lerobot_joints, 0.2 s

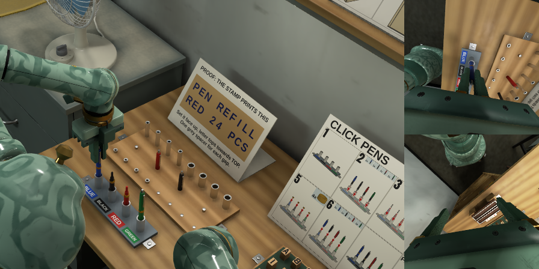R joints 127 12 -97 113 144 -95 125, 349 7 243, 0 0 -100, 0 100 0, 110. L joints 69 120 -77 120 120 -84 -35, 240 550 120, -1 0 -100, 87 50 -1, 11. Torso joints 292. Base. Camera 166 -478 1159, 22 70 -68, 97 -21 10
{"right_j1.pos": 127.3, "right_j2.pos": 12.3, "right_j3.pos": -97.3, "right_j4.pos": 112.8, "right_j5.pos": 143.8, "right_j6.pos": -94.6, "right_j7.pos": 124.8, "right_grip.pos": 100, "left_j1.pos": 68.6, "left_j2.pos": 119.7, "left_j3.pos": -77.2, "left_j4.pos": 120.4, "left_j5.pos": 120.1, "left_j6.pos": -84.1, "left_j7.pos": -34.6, "left_grip.pos": 10, "t1.pos": 291.6, "forward.pos": 0.0, "left.pos": 0.0, "turn_left.pos": 0.0}

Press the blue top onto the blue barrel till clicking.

{"right_j1.pos": 127.5, "right_j2.pos": 12.3, "right_j3.pos": -97.2, "right_j4.pos": 112.8, "right_j5.pos": 144.0, "right_j6.pos": -94.8, "right_j7.pos": 124.8, "right_grip.pos": 100, "left_j1.pos": 69.7, "left_j2.pos": 120.0, "left_j3.pos": -77.0, "left_j4.pos": 120.6, "left_j5.pos": 120.9, "left_j6.pos": -85.6, "left_j7.pos": -34.1, "left_grip.pos": 0, "t1.pos": 290.7, "forward.pos": 0.0, "left.pos": 0.1, "turn_left.pos": 0.0}
